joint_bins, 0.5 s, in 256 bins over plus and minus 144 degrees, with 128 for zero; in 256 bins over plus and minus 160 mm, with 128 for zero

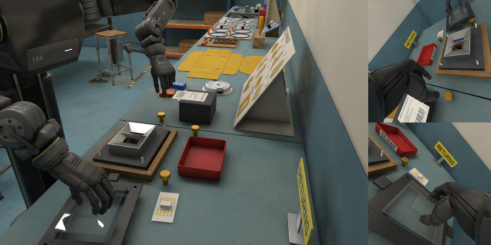R joints 101 64 -122 98 79 -31 19, 558 -309 64, 0 0 -100, 93 38 0, 38, tips 12 13 104, 17 64 105, 4 65 105, -10 65 103, -23 60 92. L joints 104 57 -116 133 53 -51 61, 436 126 117, 0 0 -100, -86 51 0, 21, tips 13 -16 105, 12 -63 106, 6 -36 62, -9 -33 55, -18 -33 50. Torso joints 660. Base. Camera 929 -600 473, -43 77 -47, 87 49 -1

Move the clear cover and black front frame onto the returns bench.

126 127 128 127 127 129 128 79 126 106 134 128 140 131 128 135 130 128 131 129 128 128 128 128 128 128 128 128 128 128 68 128 128 128 128 128 128 128 128 128 128 128 128 128 128 128 128 128 128 128
